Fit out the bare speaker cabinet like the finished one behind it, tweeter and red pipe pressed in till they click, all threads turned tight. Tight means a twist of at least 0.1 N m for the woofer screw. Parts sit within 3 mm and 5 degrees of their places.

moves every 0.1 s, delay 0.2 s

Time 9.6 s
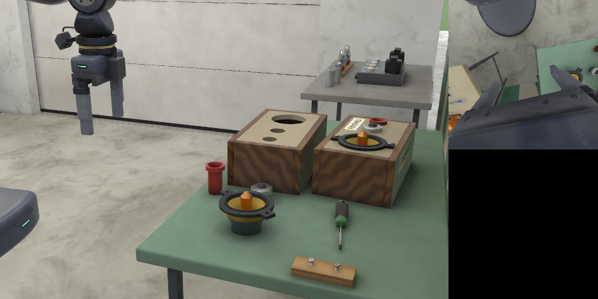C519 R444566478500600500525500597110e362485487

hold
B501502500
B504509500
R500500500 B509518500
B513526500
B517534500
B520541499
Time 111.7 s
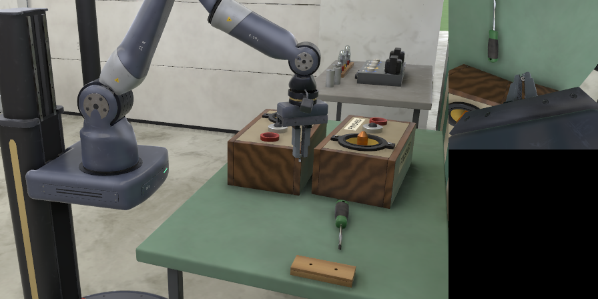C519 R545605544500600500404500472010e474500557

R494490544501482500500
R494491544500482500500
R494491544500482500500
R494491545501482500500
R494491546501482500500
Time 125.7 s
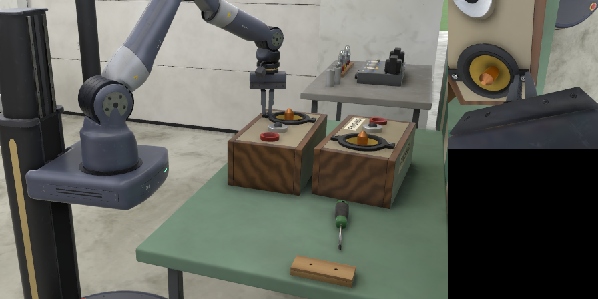C519 R532606642500600501401500516010e471505599

R500499498500556500500
R500499498500555500500
R501499498500555500500
R501499498499555500500
R501499498499555500500
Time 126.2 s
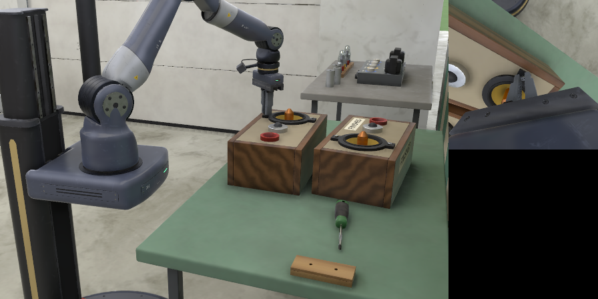C519 R532606642500600501464499593010e471505599

R501499498500556500500
R501499498500556500500
R501499498500556500500
R501499498499553500500
R501499498499541500500
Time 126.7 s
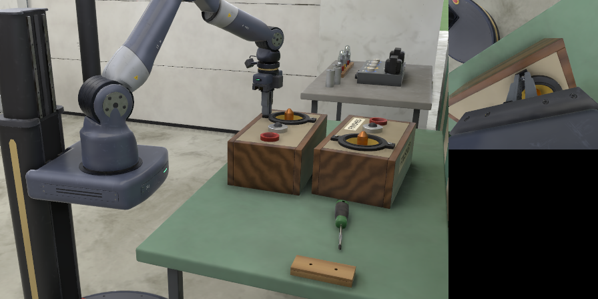C519 R532606642500600501562500578010e472506599

R500499498500527499500
R500499498500520499500
R500499498499518500500
R500499498499519500500
R500499498500522500500
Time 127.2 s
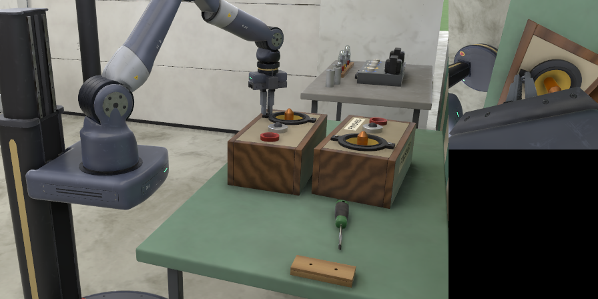C519 R532606642500600501596500528010e472506599

R500499498500534500500
R500499498499548500500
R500499498499554500500
R500499498500551500500
R500499498500532500500
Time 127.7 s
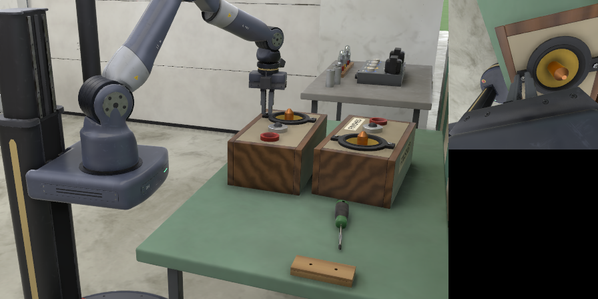C519 R532606642500600500594500465010e472506599

R500499498499511500500
hold
R500499498500501500500
hold
R500499498500496500510
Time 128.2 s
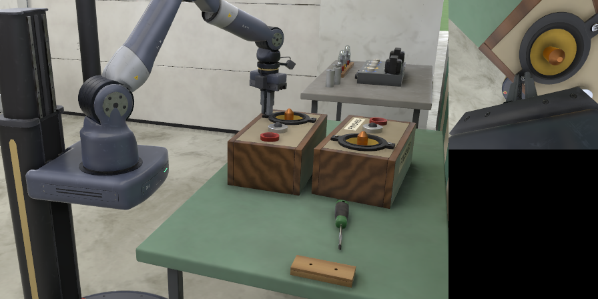C519 R532607642500600500573500432010e472506599

R500499498500477499506
R500499499500457499500
R499499499500447500500
R499500499500445500500
R499500499500445500500
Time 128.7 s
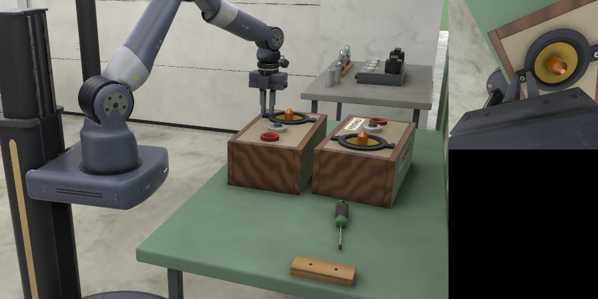C519 R533606642500600500595500470016e472506599

R499499500500445500500
R499499500500445500500
R499499499500446500500
R499499499500445500500
R500499499501445500500
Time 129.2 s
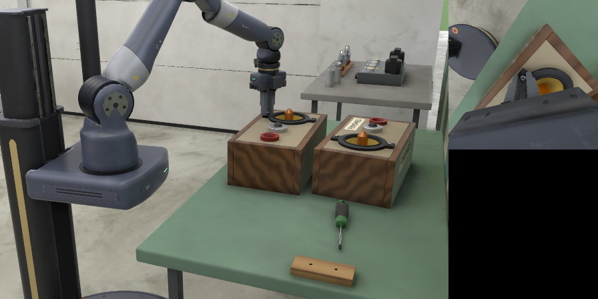C519 R532607642500600500574500567016e472506599

R500499499501446500500
R499499499500446499500
R499499499500445499500
R499500500500445500500
R500500499500445500500
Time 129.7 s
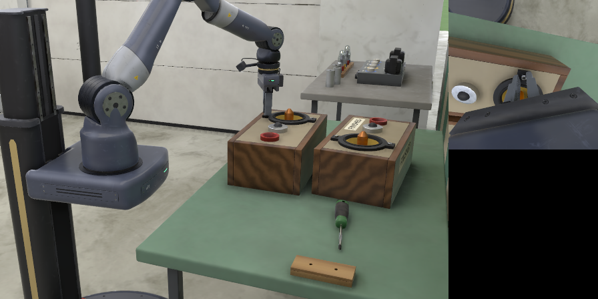C519 R532606642500600500479500598016e472505599

R499499499500446500500
R499499499500445500500
R499499500500444500500
R500499499500445499500
R500499499500446499500
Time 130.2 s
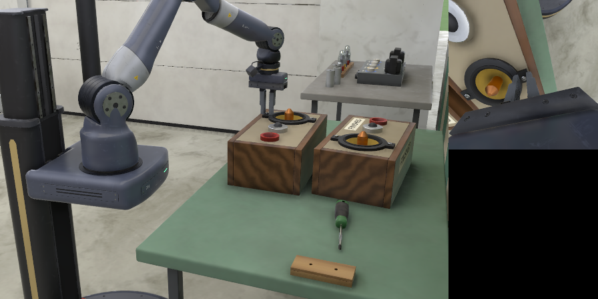C519 R532607642500600500405500531016e472506599

R499499499500445500500
R499500500500445500500
R499500500500445500500
R499499499500446500500
R499499499500445500500
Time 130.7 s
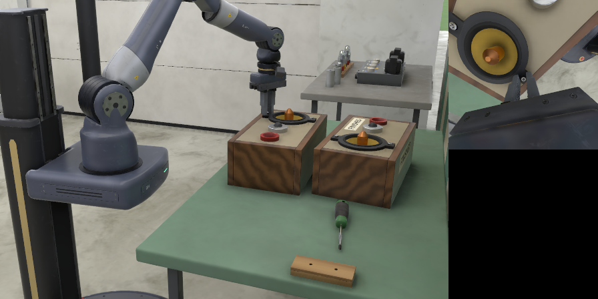C519 R533607642500600500433500426016e472506599

R499499499501445500500
R500499499501446500500
R500499499500449499500
R499499499500468499500
hold
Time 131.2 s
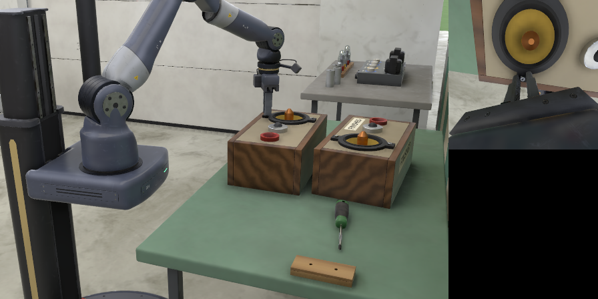C519 R533606642500600500519500402016e472506599

hold
R500500500500500500500
hold
R499499499500500500484
hold
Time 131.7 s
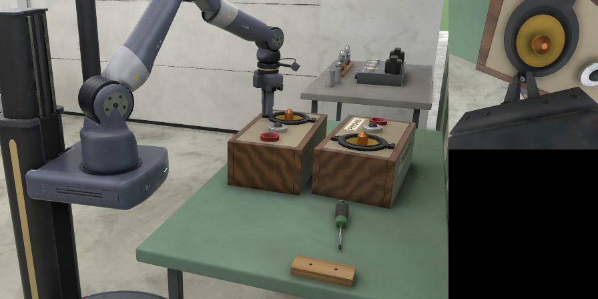C519 R533607642500600500538500407016e472506599

hold
hold
R500499498500504500500
R500499498500523500500
R500499498499544500500
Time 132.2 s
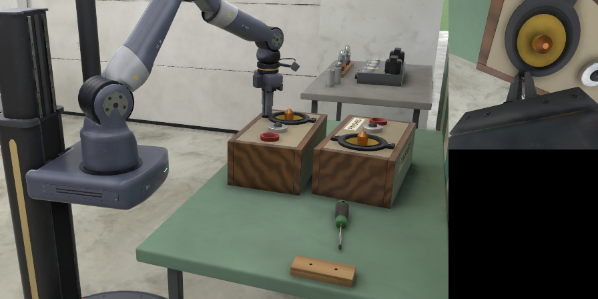C519 R532607642500600501537500407010e472506599

R500499498500554500500
R500499498500556500500
R500499498499556500500
R500499498500556500500
R500499499500555500500
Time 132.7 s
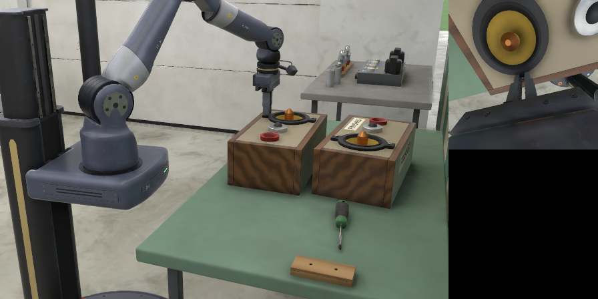C519 R532607642500600501454501411010e472506599

R500499499500555500500
R500499499500555500500
R500499499500555500500
R500499499500556500500
R500499499500556501500
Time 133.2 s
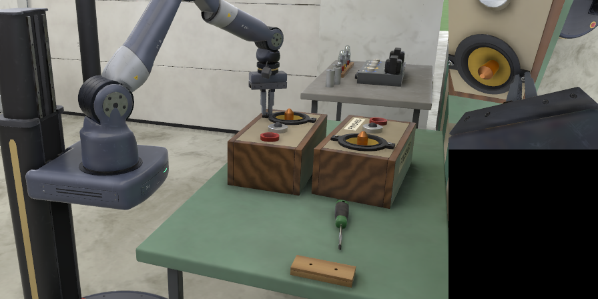C519 R532607642500600500400500495010e472505599

R500499499500555501500
R500499499500555500500
R501499499500556500500
R501499499500555500500
R501499499500556500500
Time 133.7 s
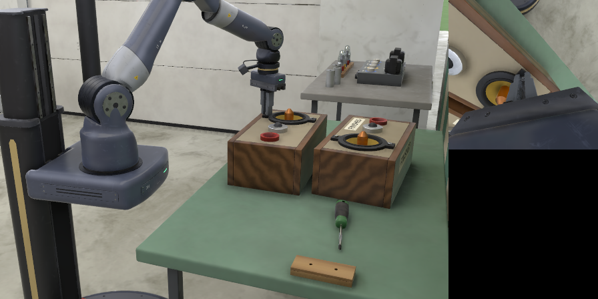C519 R532607642500600500454500589010e472506599

R501499499500555499500
R501499499500555499500
R501499498500555500500
R501499498500555500500
R501499498500555500500
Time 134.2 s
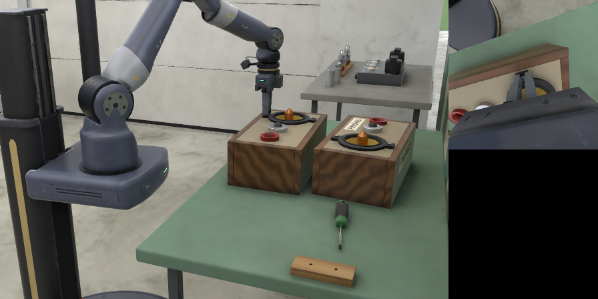C519 R532607642500600500545500589010e472506599

R501499498499556500500
R501499498499555500500
R500499498499555500500
R500499498500555500500
R500499498500556500500
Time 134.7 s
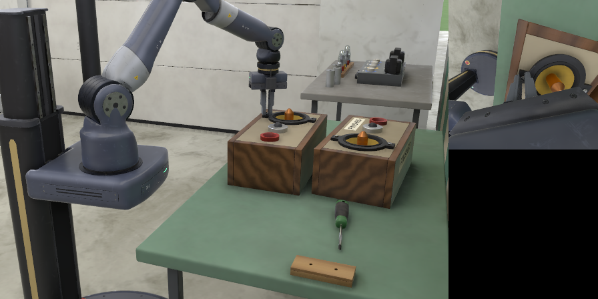C519 R532607642500600500600500506010e472506599

R500499498499552500500
R500499498499532500500
hold
hold
hold
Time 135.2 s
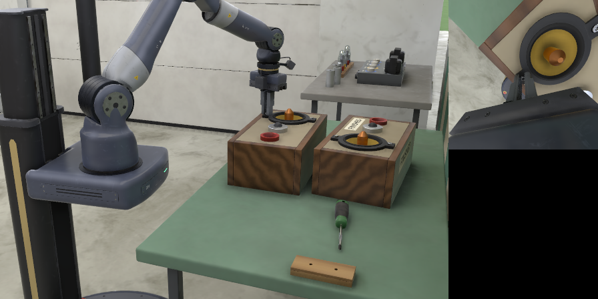C519 R532607642500600500574500432010e472506599

R500499498500477500510
R500499498500454500507
R500499498500446499500
R499499499500445499500
R499499500500445500500
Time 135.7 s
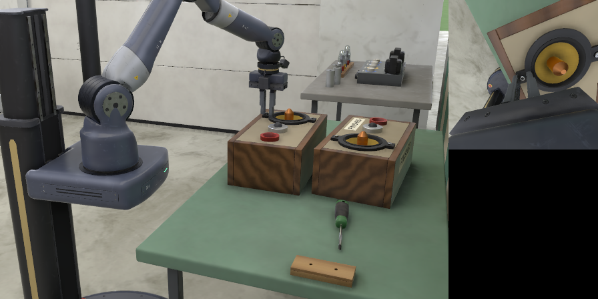C519 R533607642500600500598500480017e472506599

R499499500500445500500
R499500499500445500500
R499499499500445500500
R500499499500445500500
R500499499500445500500
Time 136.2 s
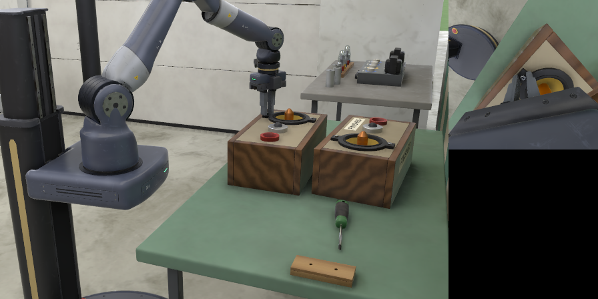C519 R532607642500600500574500568017e472506599

R499499499500445500500
R499499499500445500500
R499499500501445500500
R499499500501445500500
R499499499500445499500
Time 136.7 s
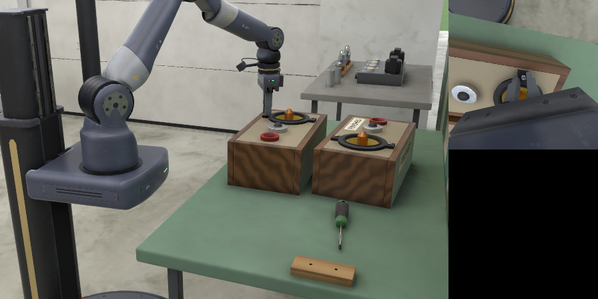C519 R532607642500600500479500598017e472506599

R500500499500445499500
R500500499500445500500
R499499499500445500500
R499499499500445500500
R499499499500445500500
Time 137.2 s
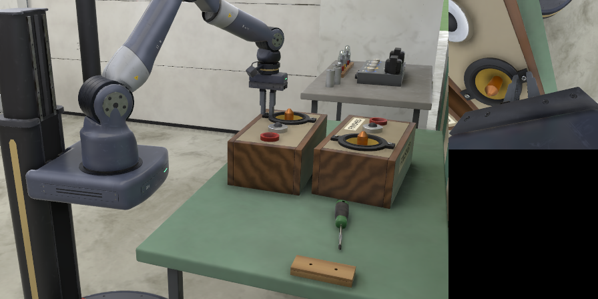C519 R533607642500600500405500531017e472506599

R499499499500445499500
R499499500500445499500
R499499500500446500500
R500500499500445500500
R500499499500445500500
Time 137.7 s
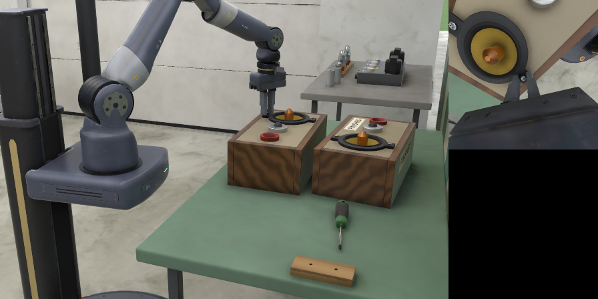C519 R532607642500600500425500433017e472506599

R499499499500445500500
R499499499500445500500
R499499499501449500500
R499499500501469500500
R500499499500489499500
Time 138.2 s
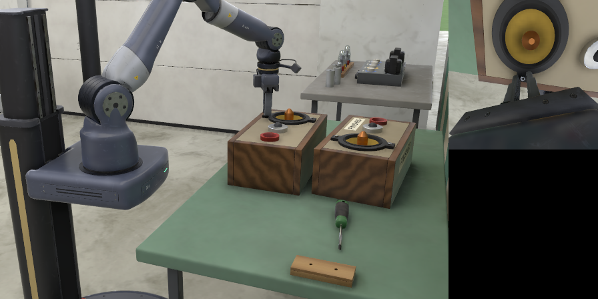C519 R532607642500600500520500402017e472506599

hold
R499499499500500500500
hold
R499500500500500500484
hold
hold
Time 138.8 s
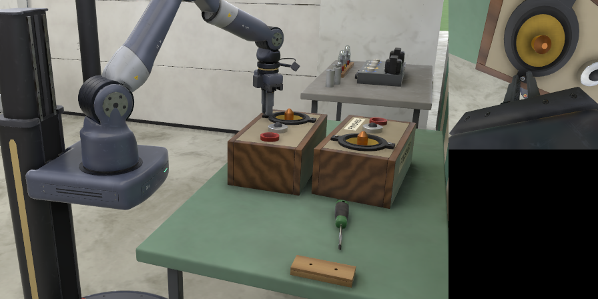C519 R533606642500600500538500407017e472506599

hold
R500499498500504500500
R500499498500523500500
R500499498500544500500
R500499499500553500500
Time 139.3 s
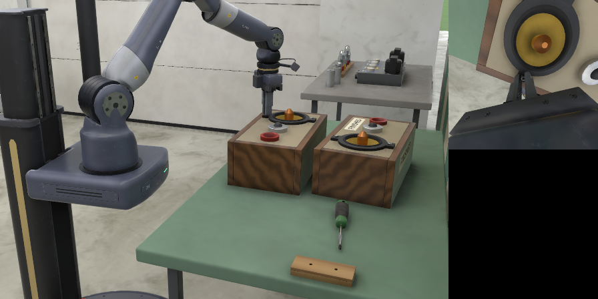C519 R532607642500600500531500405010e472506599

R500499499500555500500
R500499499500556500500
R500499499500555500500
R500499499500554500500
R500499499500555500500
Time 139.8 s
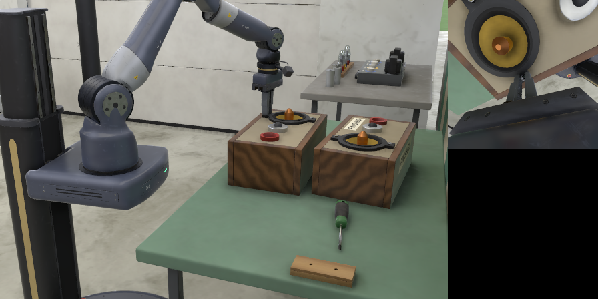C519 R532607642500600500436500423010e472506599

R500499499500556500500
R500499499500555500500
R500499499500554500500
R500499499500554500500
R500499499500555500500
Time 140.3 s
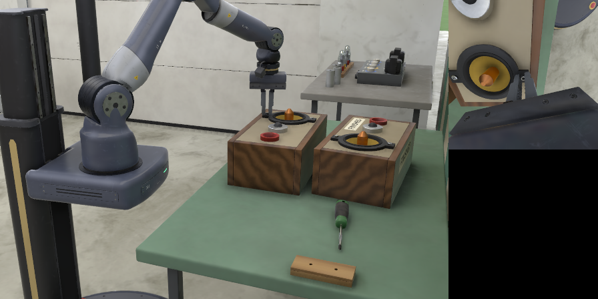C519 R532607642500600500401500517010e472506599

R500499499500555500500
R500499499500555500500
R500499499500555500500
R500499499500555500500
R501499499500554500500
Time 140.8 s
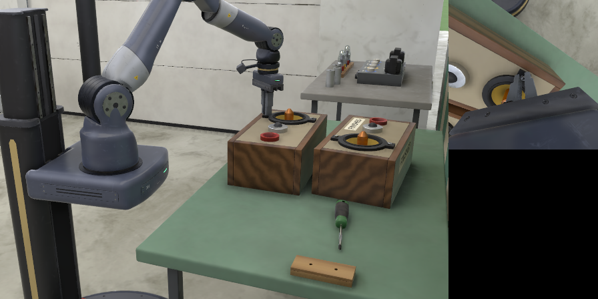C519 R532607642500600500465500594010e472506599

R501499499500555500500
R501499499500555500500
R501499499500555500500
R500499499500555500500
R500499498500555500500
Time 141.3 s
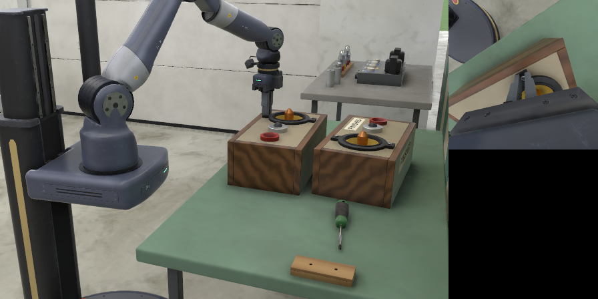C519 R532607642500600500563500578010e472506599

R500499498500555500500
R500499498499555500500
R500499498499555500500
R500499498499554500500
R500499498500551500500
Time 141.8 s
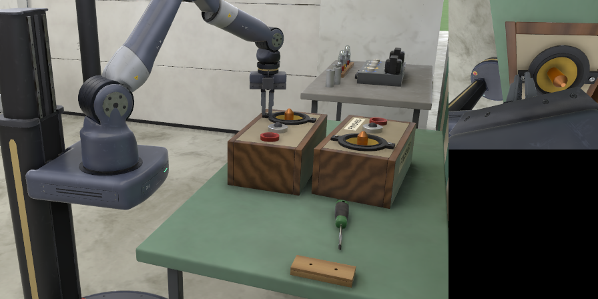C519 R532607642500600500599500484010e472506599

R500499499500532500500
R500499499500511500500
hold
hold
R500499498500476499510
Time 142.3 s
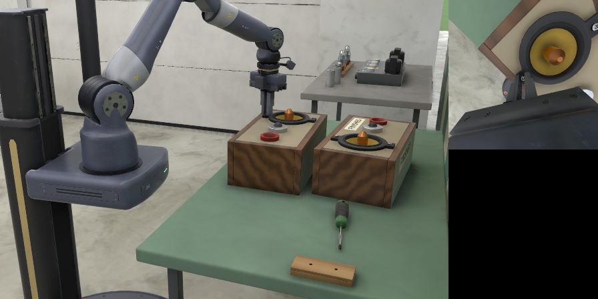C519 R532607642500600501573501432010e472506599

R500499498500453499507
R500499499499445500500
R499499500499445500500
R499499500500445500500
R499499499501445500500
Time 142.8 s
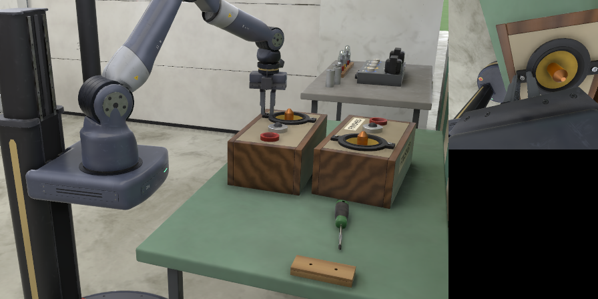C519 R533607642500600500600500490017e472506599

R499499499501445500500
R499499499500445500500
R499499499500445499500
R499500500500445500500
R499499500500445500500
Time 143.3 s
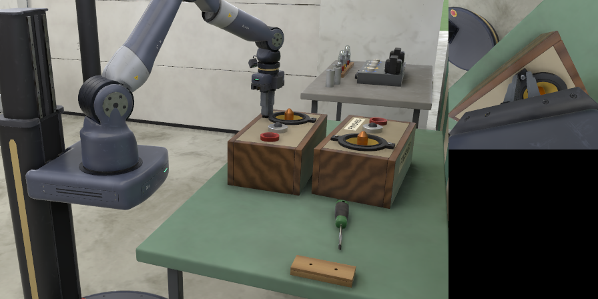C519 R532607642500600500558500581017e472506599

R500499499500445500500
R500499499500445500500
R499500499500446500500
R499499499500445500500
R499499499500446500500
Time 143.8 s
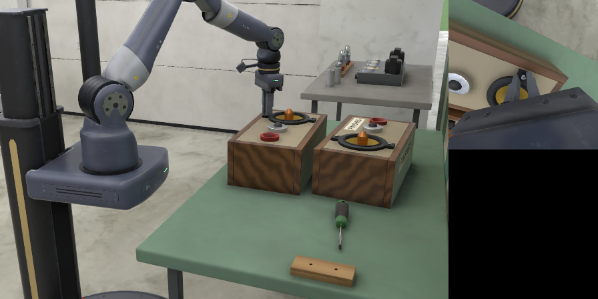C519 R533607642500600500459500591017e472506599

R499499499500446500500
R499499500501445500500
R500499500501445500500
R500499499500445499500
R499499499500445499500
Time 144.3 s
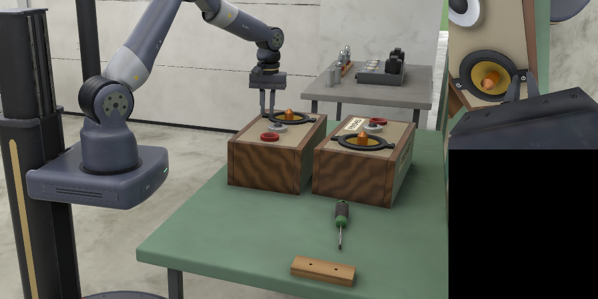C519 R532607642500600500401500511017e472506599

R499499499500446500500
R499500499500445500500
R499500499500445500500
R499499499500445499500
R500499500500445499500
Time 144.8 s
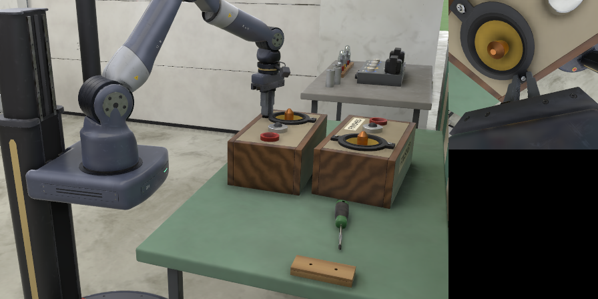C519 R532607642500600500441500419017e472506599

R499499500500445500500
R499499499500449500500
R499499499500468500500
hold
hold
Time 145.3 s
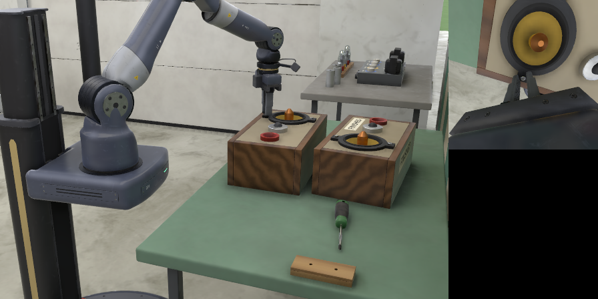C519 R532607642500600500534500406017e472506599

R500499499501500500500
hold
hold
R499499499500500500484
hold
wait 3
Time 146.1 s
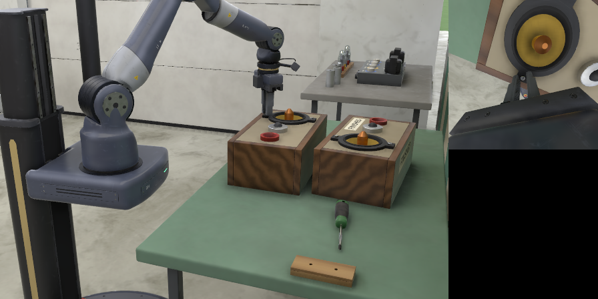C519 R532606642500600500538500407017e472506599

hold
R500500499500504500500
R500500499500523500500
R500500499499544500500
R500500499499553500500
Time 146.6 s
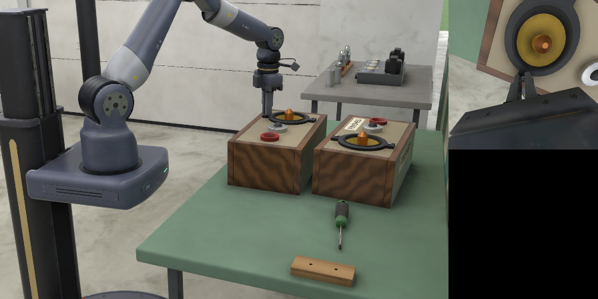C519 R532606642500600501536501407010e472506599

R500500499500554500500
R500500499500555500500
R500500499500555500500
R500500499500555500500
R500500499500555500500
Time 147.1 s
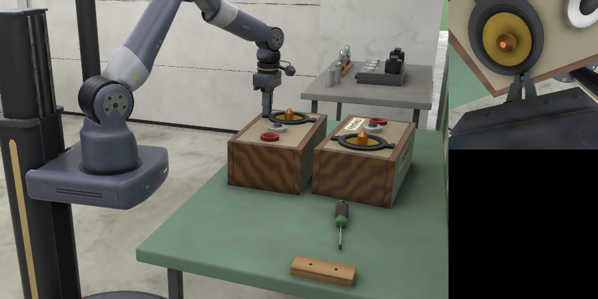C519 R532606642500600501445500416009e472506599

R500500499500555500500
R500500499500552500500
R500500499500540500500
R500500499500525500500
R500500499500519500500
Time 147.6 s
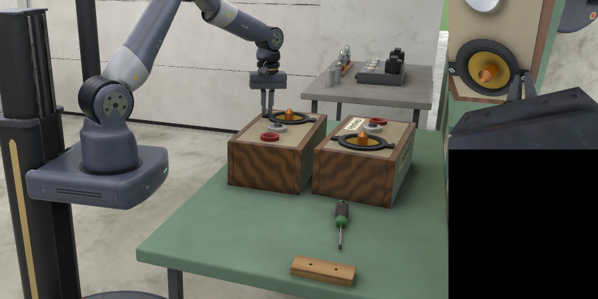C519 R532606642500600501400500505009e472506599

R500500499500518500500
R500500499500518500500
R500500499500520500500
R500500499500533500500
R500500499500547500500
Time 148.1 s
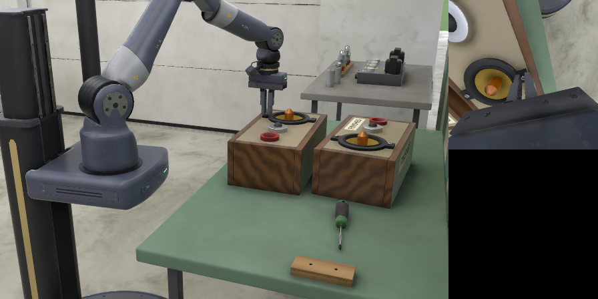C519 R532607642500600501410500544009e472506599

R500500499500554500500
R500500499500554500500
R500500499500555500500
R500500499500555500500
R500500499500555500500
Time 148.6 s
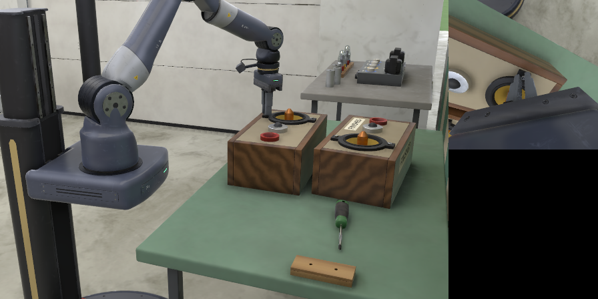C519 R532607642500600500474500597009e472505599

R500500499500554500500
R500500499500554500500
R500500499500555500500
R500500499500555500500
R500500499500555500500
